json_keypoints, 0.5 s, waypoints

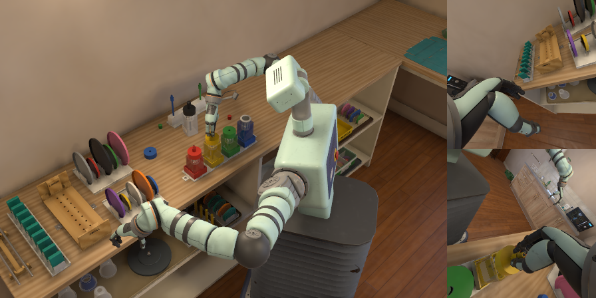R 425 -138 159, 0 2 -100, 1 100 2, 8, tips 12 28 105, 20 48 105, 5 49 105. L 485 465 201, 0 0 -100, -99 -14 0, 60, tips 13 -3 104, 20 -75 105, 6 -76 105. Base. Camera -23 1183 1361, 21 -70 -68, -96 -29 0
{"right": {"points": [425.0, -140.7, 279.1, 424.6, -151.9, 158.8, 425.0, -124.0, 159.5], "thumb": [12.1, 27.5, 104.6], "index": [19.5, 47.6, 105.5], "middle": [5.0, 48.5, 105.2]}, "left": {"points": [484.6, 464.9, 321.0, 444.9, 459.2, 201.1, 524.3, 470.1, 201.0], "thumb": [12.9, -2.7, 104.4], "index": [20.4, -75.0, 105.4], "middle": [5.6, -75.8, 105.4]}, "base": [0.0, 0.0, 0.000]}

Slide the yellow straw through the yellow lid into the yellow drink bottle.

{"right": {"points": [424.1, -140.4, 271.8, 424.8, -152.4, 151.5, 424.8, -122.9, 152.2], "thumb": [12.0, 26.1, 104.4], "index": [19.5, 48.8, 105.3], "middle": [5.0, 49.8, 105.1]}, "left": {"points": [484.6, 464.8, 321.1, 444.7, 459.1, 201.2, 524.2, 470.0, 201.1], "thumb": [12.9, -2.4, 104.5], "index": [20.4, -75.2, 105.4], "middle": [5.5, -76.3, 105.4]}}
